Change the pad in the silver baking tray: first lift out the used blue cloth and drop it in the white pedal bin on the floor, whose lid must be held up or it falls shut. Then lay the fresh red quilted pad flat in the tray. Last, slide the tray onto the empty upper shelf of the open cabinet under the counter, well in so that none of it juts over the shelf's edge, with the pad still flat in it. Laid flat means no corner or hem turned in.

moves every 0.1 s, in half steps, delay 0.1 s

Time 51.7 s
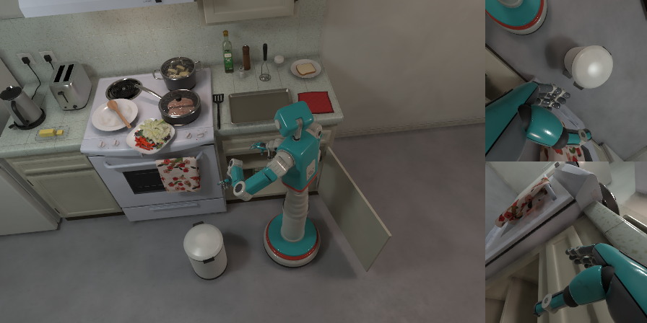C553 R493900567460590516415457532063t510492581i514570582m503570583r492570580l481569568e574886543 L441905511413534464465406494044t510496582i514442582m503442583r492442580l482440572e475866475

R503458500e497458503 L501458499e501458504
R501460499e497458503 L501458499e503458506
R501458499e496458501 L503456500e503458506
R503456500e496458501 L503456500e503458506
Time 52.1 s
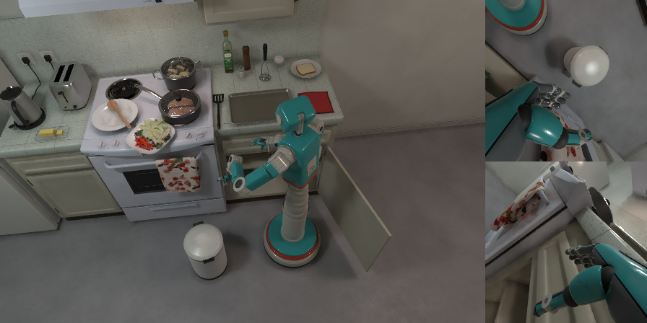C553 R493891567460590516415457532063t510492581i514570582m503570583r492570580l481569568e574877544 L441896511413534464466406494044t510496582i514442582m503442583r492442580l482440572e476857475

R503458500e497458503 L504458499499500499500e503458506
R503458500e497458503 L504458499e503458506
R503460500e497458503 L503460500e503458506
R503466500497500500500e497458500 L501466499e504460507
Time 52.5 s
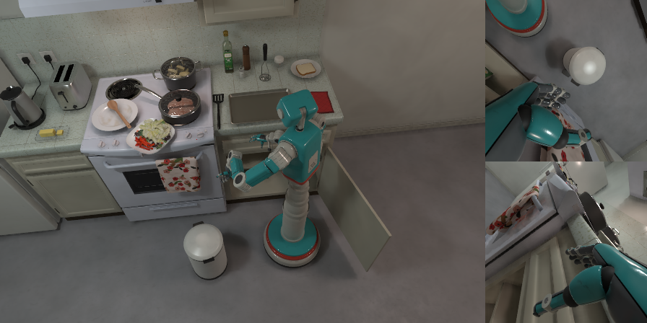C553 R493882567460590516415457531063t510492581i514570582m503570583r492570580l481569568e574868543 L441887511414535464465407495044t510496582i514442582m503442583r492442580l482440572e477848476

R503474500e497464500 L501472499e504466507
R501480499500500500500e497476503 L503480500e503478506
R501488499e497488503 L503486500e501488504
hold
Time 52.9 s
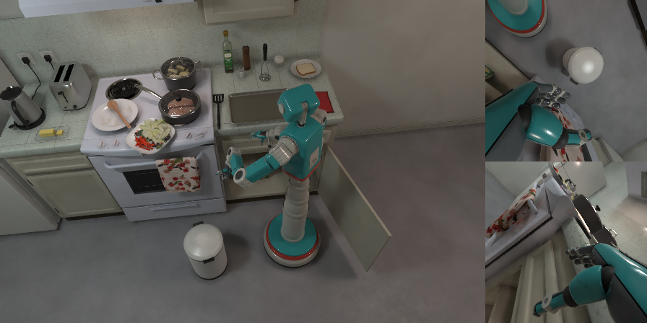C553 R493877567460591515415458532063t510492581i514570582m503570583r492570580l481569568e574861543 L441882511414535464465407495044t510496582i514442582m503442583r492442580l482440572e477841476

R503496500
hold
hold
hold
R497452514503496494500e486496548
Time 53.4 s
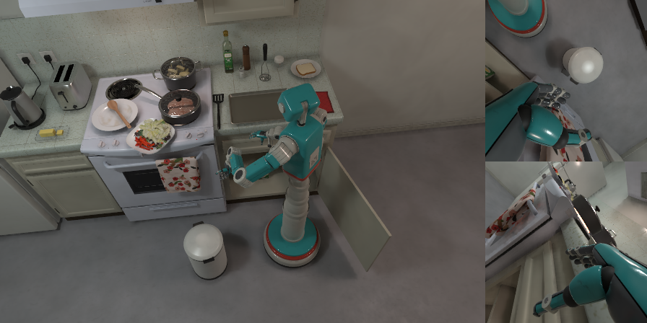C553 R493876567461591515415458532063t510492581i514570582m503570583r492570580l481569568e574860543 L441881511414535464465407495044t510496582i514442582m503442583r492442580l482440572e477840476

R493404530504492490500
R493388538506490489500
R497394537506488489500
R510406544506488489500
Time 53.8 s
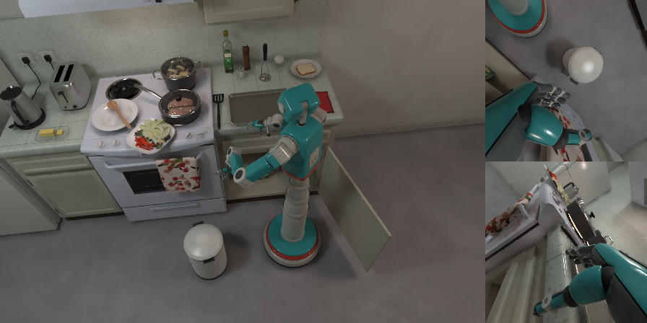C553 R492858573466593516411463525063t510492581i514570582m503570583r492570580l481569568e568858556 L441881511414535464465407495044t510496582i514442582m503442583r492442580l482440572e477840476

R526422554506490489500
R546444568506492489500
R561464580506492489500
R573478589504492490500
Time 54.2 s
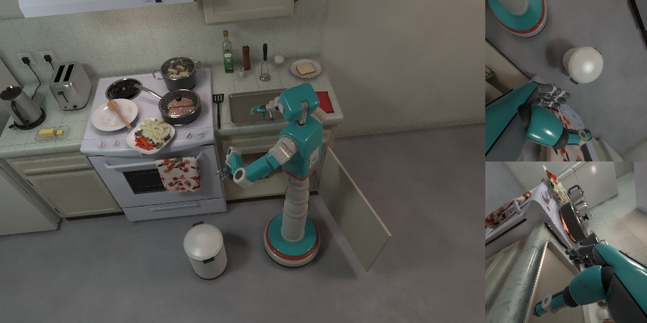C553 R498843586473595517406470517063t510492581i514570582m503570583r492570580l481569568e563851571 L441881511414535464465407495044t510496582i514442582m503442583r492442580l482440572e477840476

R583486593504490490500
R586490593506490491500
R584492591506492491500e545468522
R585496581504492490500e537472517
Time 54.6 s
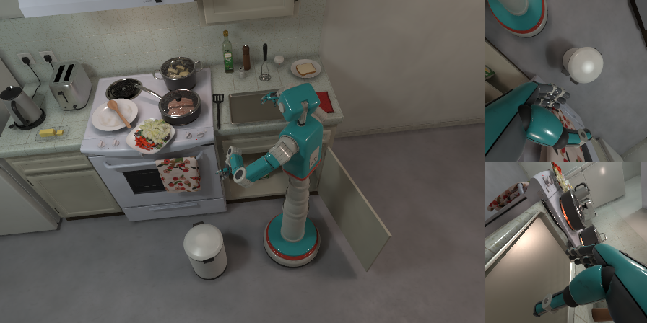C553 R516840607478596519403476509063t510492581i514570582m503570583r492570580l481569568e576843579 L441881511413534464465407495044t510496582i514442582m503442583r492442580l482440572e477840476

R588500570506492489500t500501500i500499500r500497500l500498501e537472511
R592504554506492489500t500512503i500494502m500496501e540478503
R596508539504492490500t500504501i500497501m500495500r500496500l500497502
R599514522506492491500t500503500i500496500r500497500
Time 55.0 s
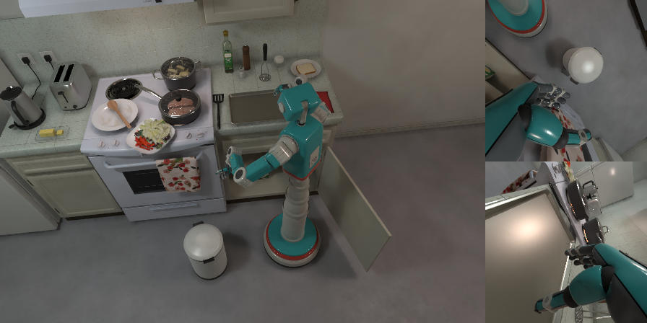C553 R535841621484597521401483503060t510497583i514567583m503568583r492567580l482567569e585838581 L441881511413534464465406495044t510496582i514442582m503442583r492442580l482440572e477840476

R601520512506494491500t500500499i500497499m500496499r500495500
R602522505504494490500m500496500r500495500l500497502
R603522503504494490500i500499499m500495500r500495500l500496502
R602522502504492490500t500501499i500497499m500495500r500496500
